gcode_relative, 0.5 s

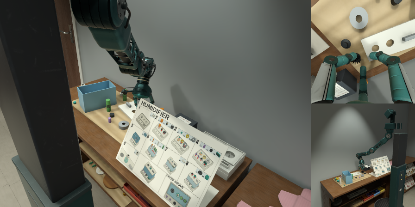R 454 232 105, 5 4 -100, 88 47 7, 38, tips 0 -27 152, 24 14 153, -24 14 152. Base. Camera -245 -473 752, 64 56 -52, 68 -73 5

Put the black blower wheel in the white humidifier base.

G91 G1 X8.9 Y-14.1 Z-2.3 A-2.3 B0.4 C30.6 S38.2
